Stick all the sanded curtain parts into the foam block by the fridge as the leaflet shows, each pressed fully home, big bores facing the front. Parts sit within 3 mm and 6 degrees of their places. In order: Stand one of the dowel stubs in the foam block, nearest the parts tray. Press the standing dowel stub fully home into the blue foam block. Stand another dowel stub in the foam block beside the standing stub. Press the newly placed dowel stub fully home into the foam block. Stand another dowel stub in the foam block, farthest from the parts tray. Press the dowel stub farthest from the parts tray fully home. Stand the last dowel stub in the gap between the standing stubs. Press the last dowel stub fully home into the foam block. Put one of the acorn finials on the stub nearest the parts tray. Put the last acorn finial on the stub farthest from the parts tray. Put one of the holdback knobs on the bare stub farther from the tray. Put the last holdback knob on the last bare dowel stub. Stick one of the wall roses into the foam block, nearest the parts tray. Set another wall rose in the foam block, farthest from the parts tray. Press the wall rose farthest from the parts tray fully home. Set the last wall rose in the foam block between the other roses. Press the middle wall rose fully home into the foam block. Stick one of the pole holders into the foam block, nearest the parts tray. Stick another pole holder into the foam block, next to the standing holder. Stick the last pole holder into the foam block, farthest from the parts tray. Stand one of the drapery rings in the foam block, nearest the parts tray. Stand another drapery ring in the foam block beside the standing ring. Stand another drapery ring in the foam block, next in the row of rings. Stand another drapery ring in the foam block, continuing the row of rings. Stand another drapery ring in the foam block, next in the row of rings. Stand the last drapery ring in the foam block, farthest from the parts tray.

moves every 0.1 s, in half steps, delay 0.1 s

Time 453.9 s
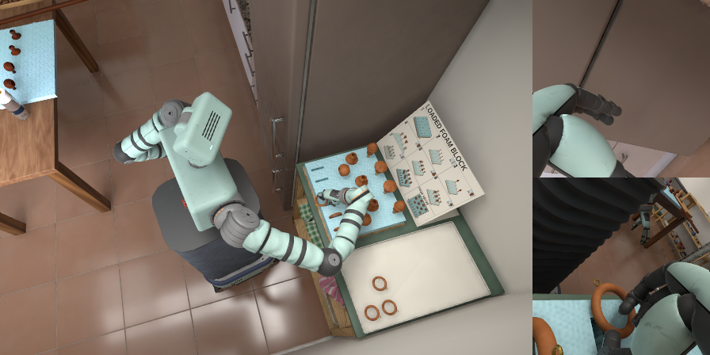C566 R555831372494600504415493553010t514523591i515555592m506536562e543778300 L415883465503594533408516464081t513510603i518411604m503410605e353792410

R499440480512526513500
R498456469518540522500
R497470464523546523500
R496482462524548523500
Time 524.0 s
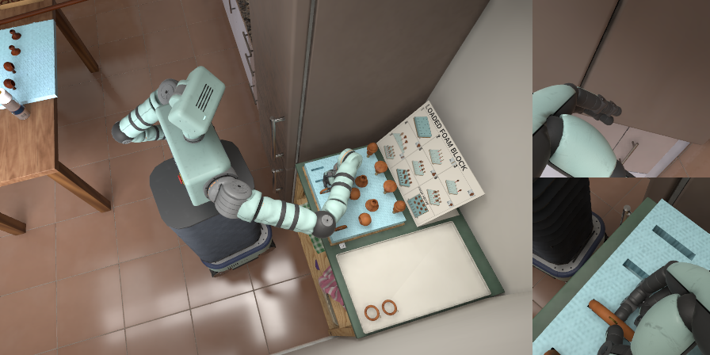C566 R556831383490577437467557575002t515527590i516546592m506536556e540774330 L409883488503594533408516464081t513510603i518411604m503410605e347792434

Rt500497500i500503500
Rt500494501i499507499m500500501
Ri499507500m500500504
Rt500499500m500500505
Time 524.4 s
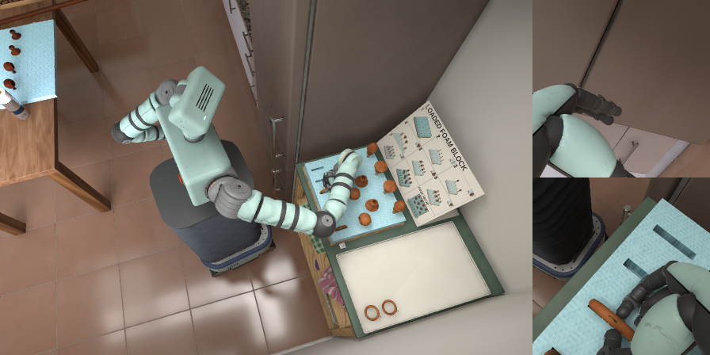C566 R556831383490577437467557575009t515522590i515552591m506536557e540774329 L409883488503594533408516464081t513510603i518411604m503410605e347792434

hold
Rt500502500i500501500m499500503
Ri500501500
hold
hold
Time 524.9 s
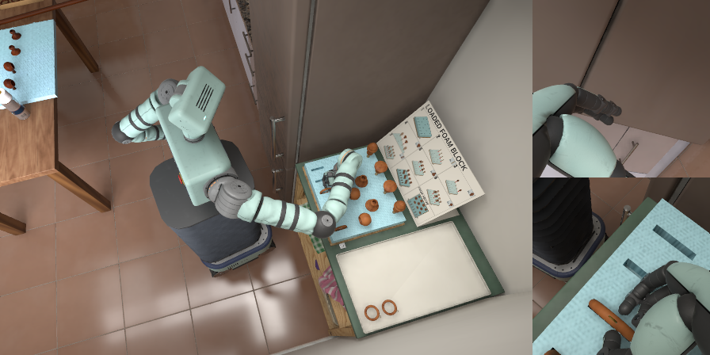C566 R556831383490577437467557575011t514523590i515555592m505536562e540774329 L409883488503594533408516464081t513510603i518411604m503410605e347792434

R500488506
R499476513
R500460515500496500500
R502446506504488499500
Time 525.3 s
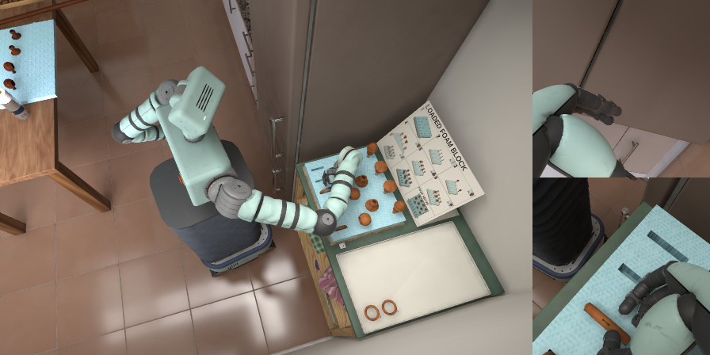C566 R556827385490577437466557575011t514523590i515556592m505536562e541773331 L409883488503594533408516464081t513510603i518411604m503410605e347792434

R506446476508472500500
R512456443513454501500
R514468428513448501500
R515476426513446503500
